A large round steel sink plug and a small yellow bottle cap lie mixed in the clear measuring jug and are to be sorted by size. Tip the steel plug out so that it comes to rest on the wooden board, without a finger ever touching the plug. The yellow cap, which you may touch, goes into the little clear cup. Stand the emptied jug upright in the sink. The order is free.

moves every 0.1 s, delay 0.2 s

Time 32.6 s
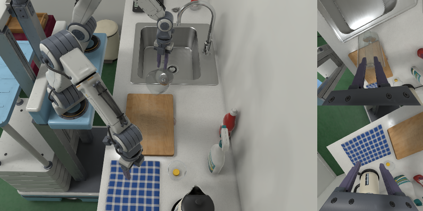C556 R483733340500600500552500586058e439629384 L510745474497599490593500464022e458633491

L495506489513500496500
L495507486515500494500
R500500500 L494509483517500494500
L493510481517500493500
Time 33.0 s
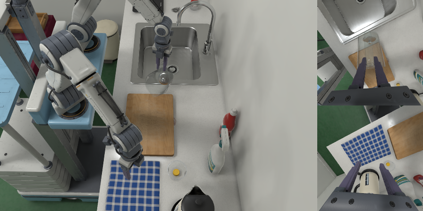C556 R483733340500600500552500586058e439629384 L509746471500600501593500464022e457633488

L493511480517500493500
L493512480517500493500
L492512480518500494500
L492513479518500494500
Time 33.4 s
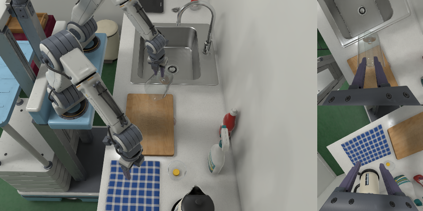C556 R483733340500600500552500586058e439629384 L506750465508597521593500464022e456635479

L492513478518500493500
L492512477518500492500
L492510477518500492500
L491507477518500493500
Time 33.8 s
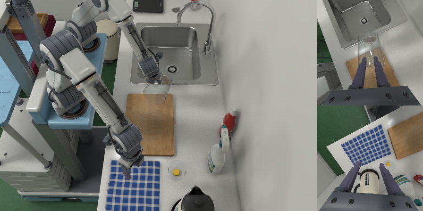C556 R483733340500600500552500586058e439629384 L504755458516589542593500464022e458641465

L491505478517500493500
L492503479517500494500
L493502481516500494500
L493502482515500494500
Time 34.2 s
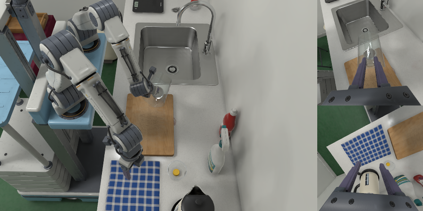C556 R483733340500600500552500586058e439629384 L501757450523577560593500464022e457651451

L494502483513500495500
L494502484512500495500
L495502486511500496500
L495502487511500496500
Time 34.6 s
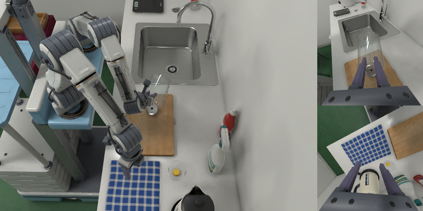C556 R483733340500600500552500586058e439629384 L498758444528563572593500464022e455662440

L495503487511500496500
L495503488511500496500
L495504488510500496500
L496504489510500496500
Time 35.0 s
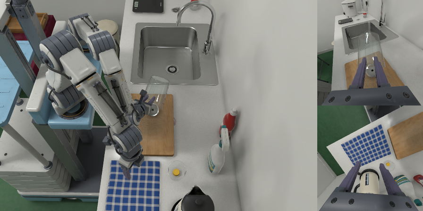C556 R483733340500600500552500586058e439629384 L496759439530552580593500464022e454671433

L496504489509500497500
L496504490509500497500
L496504490509501497500
L497505492509501496500
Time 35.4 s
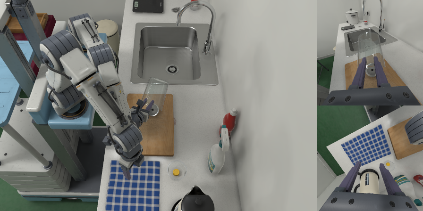C556 R483733340500600500552500586058e439629384 L495760435532541585593500464022e452682428

L500502500508500497500
L503499510506500498500
L506496519
L507495521
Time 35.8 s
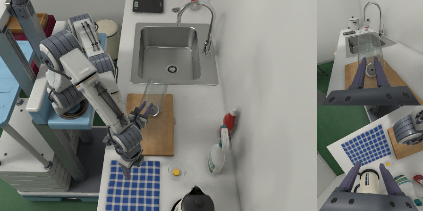C556 R483733340500600500552500586058e439630384 L494762433534531589593500464022e451691425

L506495515
L503497508
hold
hold
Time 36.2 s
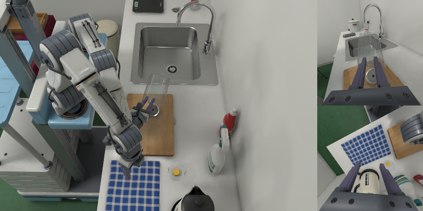C556 R483733340500600500552500586058e439630384 L497760439535529589593500464022e453688427

hold
L501494504497500501500
L503487509493500502500
L506477516488499504500
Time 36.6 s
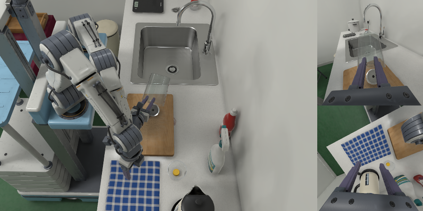C556 R483733340500600500552500586058e439630384 L497760439534530589593500464022e453687427

L507472520484499506500
L509469524481499507500
L510469527479500508500
L511470530478499508500
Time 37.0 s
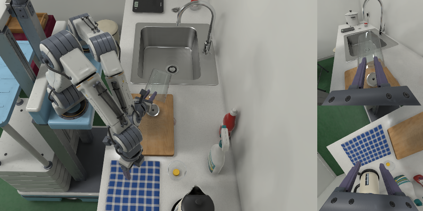C556 R483733340500600500552500586058e440630384 L499753445532545583593500464022e454673433

L512473533478498508500
L513476535479497508500
L513479536479496507500
L514482537479496507500
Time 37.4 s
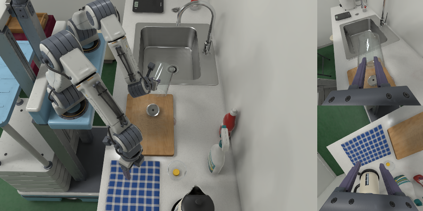C556 R483733340500600500552500586058e440630384 L503743455525569568594500466022e455650450

L513484538478496506500
L513487538478496506500
L512489538479495506500
L511492538479495506500
